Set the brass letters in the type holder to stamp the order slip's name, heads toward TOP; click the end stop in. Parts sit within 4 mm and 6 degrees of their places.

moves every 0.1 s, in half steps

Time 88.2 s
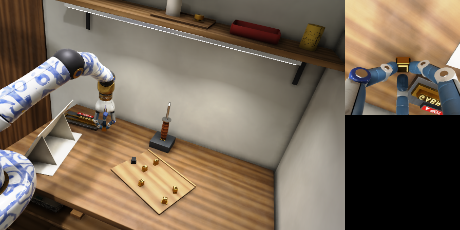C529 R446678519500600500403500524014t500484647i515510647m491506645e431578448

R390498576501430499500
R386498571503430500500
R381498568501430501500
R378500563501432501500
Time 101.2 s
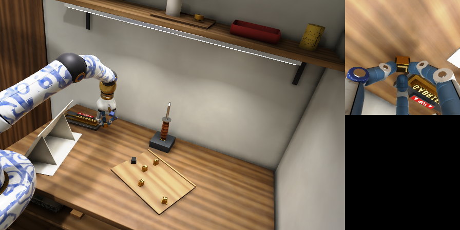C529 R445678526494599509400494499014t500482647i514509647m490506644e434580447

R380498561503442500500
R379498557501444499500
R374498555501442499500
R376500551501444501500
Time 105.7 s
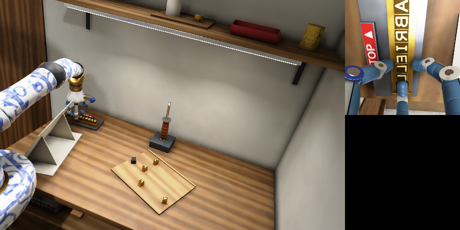C529 R407686542500600500431500428033t500475647i522512647m478512646e411598465

hold
hold
R500490500t500502499i497498499m502499500
R501482499t500505499i494497498m504498499
R504478496t500504499
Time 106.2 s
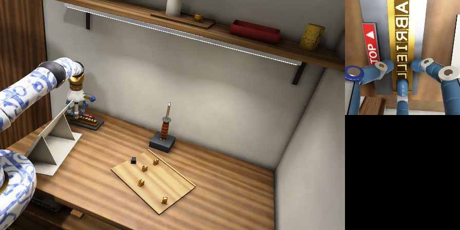C529 R408684542500600500431500428029t500477646i519511646m480511646e411597465

R512478492500504500500t500500501i501500500m501500500
R529482481500510500500t500498501m499501501
R551490467500516500500
R577494451500522500500
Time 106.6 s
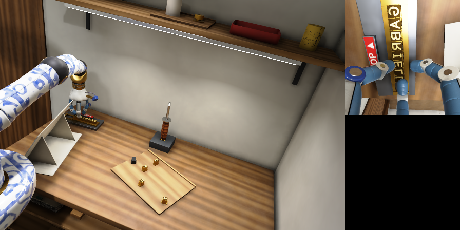C529 R413681538500600500426500432028t500478647i519511646m481511647e416591462

R595496441500528500500
R602498431500530500500
R605498425499532501500
R605498423499534501500
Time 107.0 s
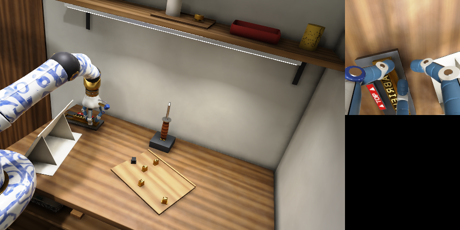C529 R434681525500600501414500449029t500477647i520511646m480512647e429582452

R605500423497534500500
R603500420497534500500
R599500418500532500500
R599500415500532500500
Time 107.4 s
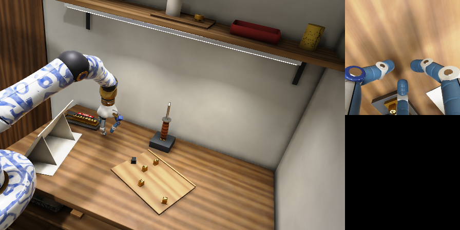C529 R455681508500600501404500472029t500477647i520511646m480512647e439575440

R597500414497532500500
R594500414497534500500
R592500411500534500500
R590500409500532500500
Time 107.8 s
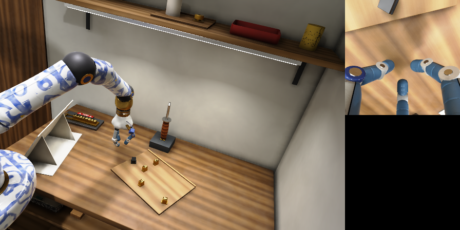C529 R475681490500600500400500496029t500477647i520511646m480512647e446572429

R591498406500534500500
R588500406499534501500
R586500402500534500500
R584500402499532499500
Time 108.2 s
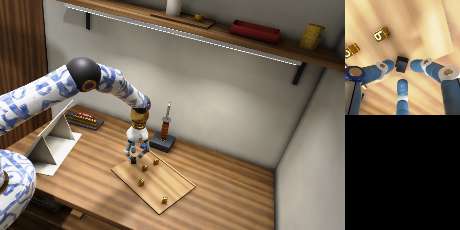C529 R494681471499600501402499520029t500477647i520511646m480512647e453571418

R584498399499532499500
R581500399500534500500
R580500397500534500500
R575500396500532500500
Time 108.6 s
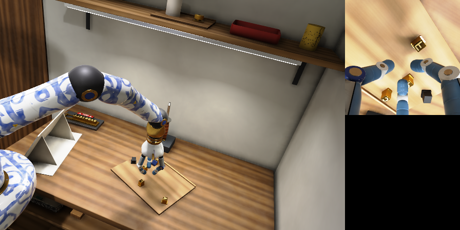C529 R511681449500600501410499543029t500477647i520511646m480512647e458573407

R574502397499532499500
R564510407499528499500
R550516424500524500500
R536514445500516500500
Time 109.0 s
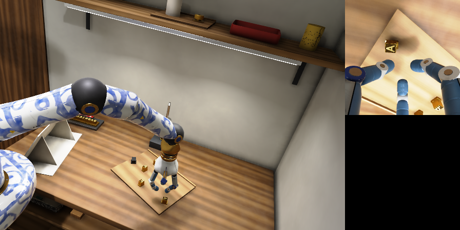C529 R524683430499600501420499560029t500477647i520511646m480512647e462578398

R523506466499510499500
R509502483
hold
R500498500500500500500
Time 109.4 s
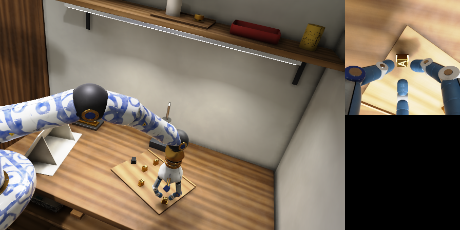C529 R527684425500600500423500564029t500477647i520511646m480512647e463579396

hold
hold
R501506504
R501512507500502500500
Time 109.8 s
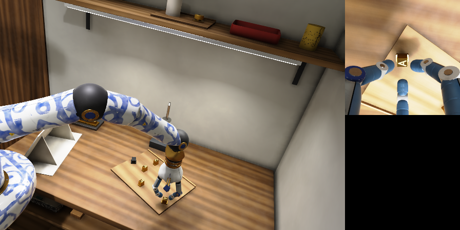C529 R527684426500600500423500564029t500477647i520511646m480512647e463580397

R501518507
R500520503
R500518500
R500512500t500504500i498499501m503498500
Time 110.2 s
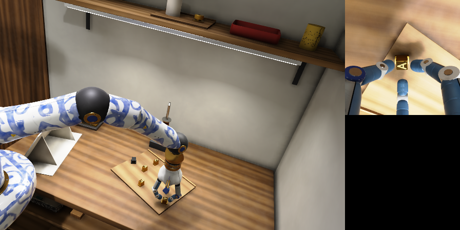C529 R527688427500600500424500565029t500477647i520511646m480512647e464582398

R500506500t500506500i493497501m507495500
R500504500t500506500i491495500m505497500
Rt500506500i494497500m505497500
Rt500503499i497498498m502499499
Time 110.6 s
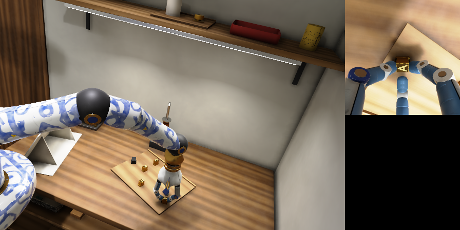C529 R527689427500600500424500565018t500482648i515509648m486508647e465583398

Rt500504498i496496497m504498498
R500502500
Ri496495497
hold
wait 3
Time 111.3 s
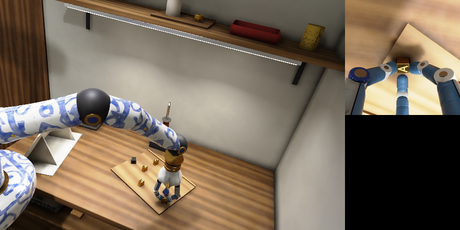C529 R527689427500600500424500565014t500483647i514510647m490506645e465583398

R500492500
R500482500
R500470500
R498464504500498500500
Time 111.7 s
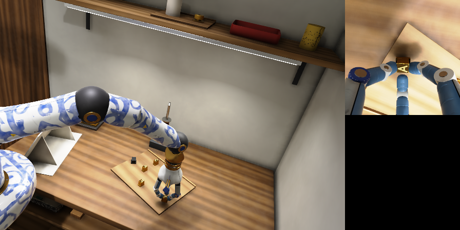C529 R527686427500600500424500565015t500483647i514510647m490506645e464581397

R491468522500494500500
R483474543500490500500t500504498i497495498
R468480572500484500500
R458482596499476501500
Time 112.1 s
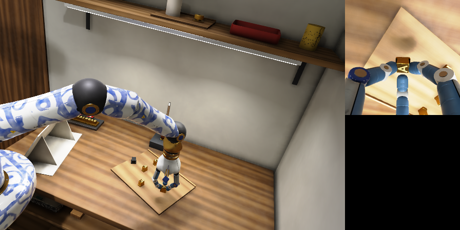C529 R524680435500600500419500559014t500483647i514510647m490506645e462577401

R445488612499472501500
R439494620500470500500
R432500622501468501500e482504554
R427500618501468501500e481506553
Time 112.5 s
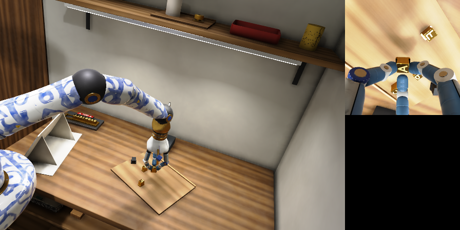C529 R512679459500600500409500540014t500483647i514510647m490506645e458577413

R424500613500468500500e478504556
R423498611501468499500
R417498608503468500500
R416498604501468501500
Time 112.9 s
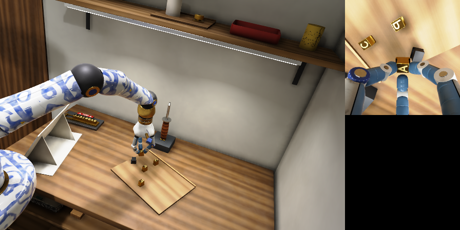C529 R495679483500600500402500518014t500483647i514510647m490506645e452578425

R412498599500468500500
R408500595500468500500
R405500589501470499500
R403498586503470500500
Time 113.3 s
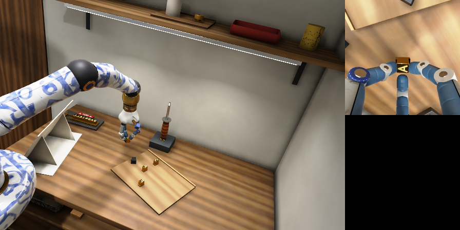C529 R476679503500600500400500495014t500483647i514510647m490506645e445580437

R399498582500468500500
R393500582500468500500
R389500577500468500500
R388498573501468501500
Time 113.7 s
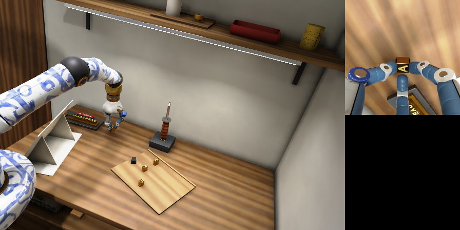C529 R454679520500600500404500473014t500483647i514510647m490506645e435583448

R385498567501468501500
R384498566501468499500
R380500561501468499500
R374500558501468501500
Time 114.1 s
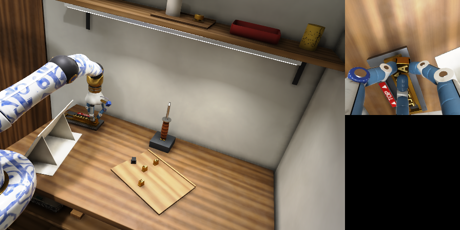C529 R430678533500600500413500451014t500483647i514510647m490506645e423587457

R374498552501470501500
R372500549500470500500
R385504540501474499500
R401506531503478500500
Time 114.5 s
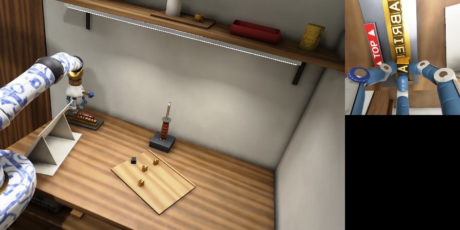C529 R404679543500600500425500434014t500483647i514510647m490506645e408594465

R434502520501484501500
R458500511500490500500
R481500506
hold
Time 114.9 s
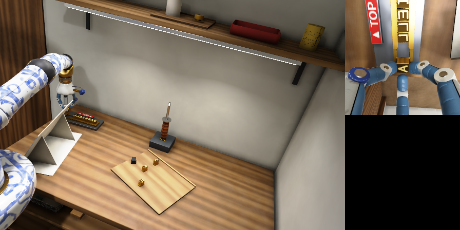C529 R394679546500600500431500428014t500483647i514510647m490506645e401598467

hold
hold
R500498500
R500504500504498499500
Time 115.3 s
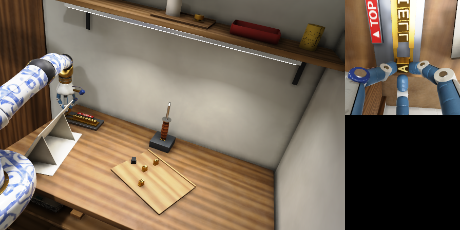C529 R394679546500600500431500428014t500483647i514510647m490506645e401598467

R501516499511496498500
R502522496516496496500
R499522493519498497500
R499518493516500496500
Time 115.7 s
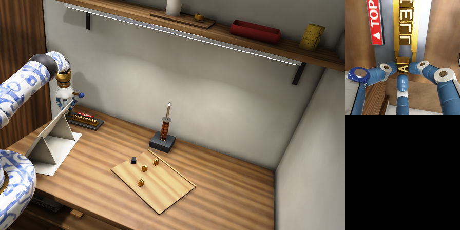C529 R394684546502599510433509427014t500483647i514510647m490506645e405591465

R497514494511500498500
R499508496
R500504494
R500502494496500501500
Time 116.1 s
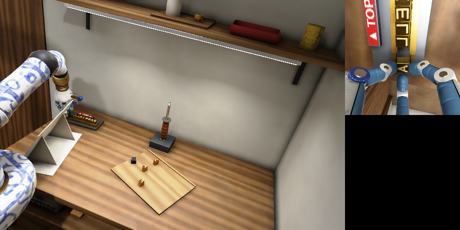C529 R394686545503599515433513427014t500483647i514510647m490506645e406588464

R499502499489500502500
R500502503483500505500
R501504507478500506500
R501504507483500505500t500502499i499497499
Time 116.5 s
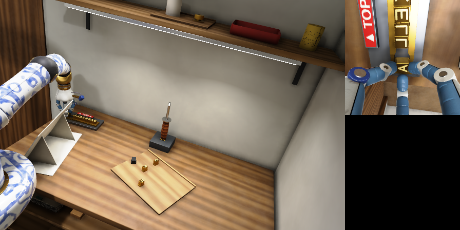C529 R394686545500600504432503426015t500483647i514509647m490506645e403596467

R501502504490500501500t500499500i499500500
Ri501500500m499501500
R500500500t500499500i502501500m498501500
R503500500t500498500m497502500
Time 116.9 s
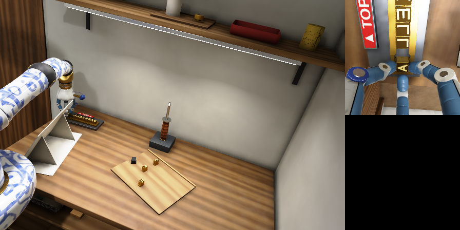C529 R394687546500600500432500426017t500481647i516510647m489507645e401601468

R511498498500502500500t500497500i503501500m497502500
R517496495t500494500i505503500m492504501
R522496494500502500500m492504501
R522498494500502500500
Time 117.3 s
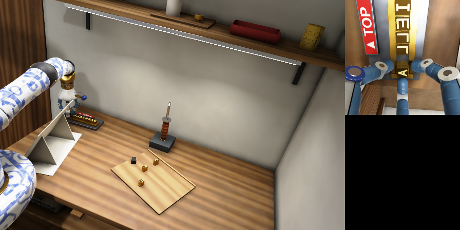C529 R397686545500600500432500427029t500476647i520512647m482510646e403600467

R524498494i502500500m496502501
R522498494
R522498494
R517500495
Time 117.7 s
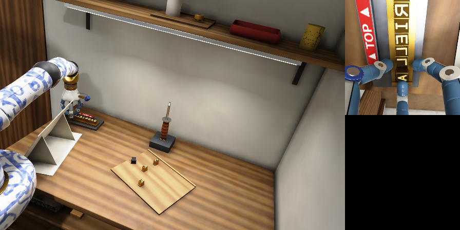C529 R401686544500600500431500428034t500475647i522512647m478512647e406599466

R513500496
R509500498
R507498499
R504500499
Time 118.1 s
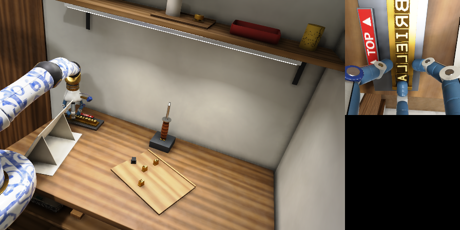C529 R403686543500600500431500427034t500475647i522512647m478512647e407598466

hold
hold
hold
R500490500t500503499i497498499m503499499
R501482499t500505498i495497498m505498498
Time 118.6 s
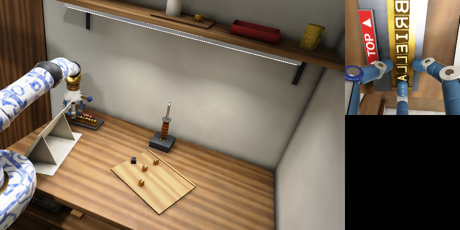C529 R404686543500600500431500427033t500475647i521512647m478512647e407598466

R506478497500502500500i495497498
R513478494500506500500m503498499
R533482483500512500500t500498501i502501501m498501501
R558490469500520500500
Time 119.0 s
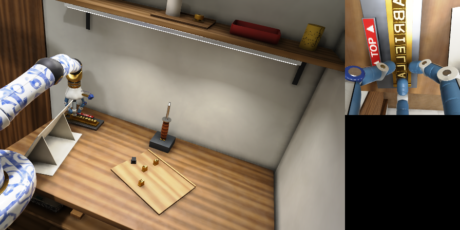C529 R407681542500600500428500431024t500479645i517510645m482510645e410594464

R584494456500530500500e562462465
R602496442500538500500
R615498433499542501500
R618498427499544501500
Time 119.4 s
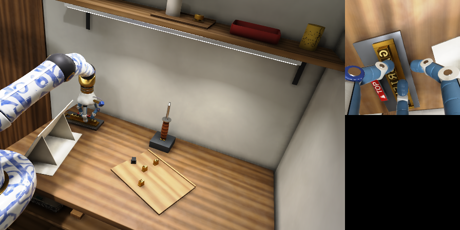C529 R427681531500600501413500451029t500477646i519511646m480512646e424585456

R617500423499544501500
R614498420500544500500
R613498419500546500500
R611500417497546500500
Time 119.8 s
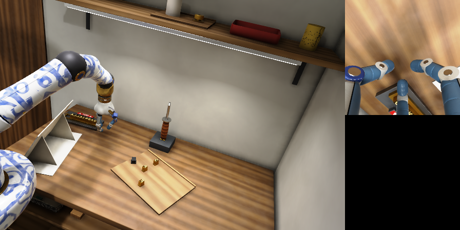C529 R451681514500600501402500482029t500477646i519511646m480512646e436578445

R607500413497544500500
R606500411497544500500
R603500408500544500500
R598502408500542500500
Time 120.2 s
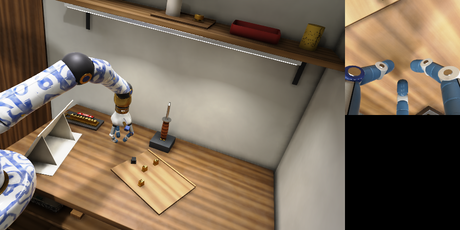C529 R473681496500600500401500514029t500477646i519511646m480512646e444574434

R584508417500538500500
R571514430499532501500
R547512451499522501500
R530506467499514499500
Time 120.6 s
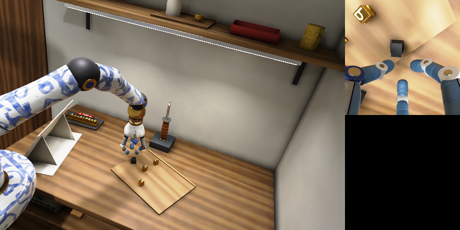C529 R488683481499600500407499537029t500477646i519511646m480512646e450574426

R513502485
hold
hold
hold
hold
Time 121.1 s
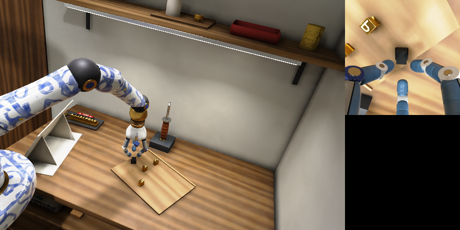C529 R490683479500600500408500539029t500477646i519511646m480512646e450574425

hold
R502506496500504500500
R505514493500506500500
R503520494500506500500
R501522499
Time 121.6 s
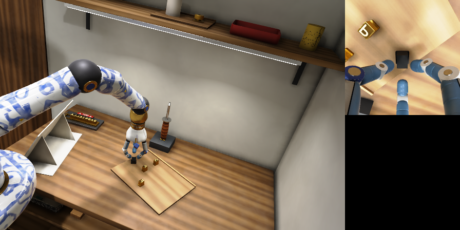C529 R491686478500600500409500542029t500477646i519511646m480512646e451576425

R500518500
R500512500t500502500i498499500m501499500
R500508500t500508500i493496500m506496500
Rt500504500i498499500m503498500
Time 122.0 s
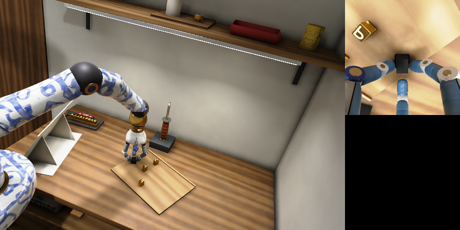C529 R490689478500600500409500542025t500480646i517510647m482511646e452577426

Rt500503499i496498498m504498499
Rt500502499i496498498m503499499
Rt500503499i495497499m504498499
Ri497497499
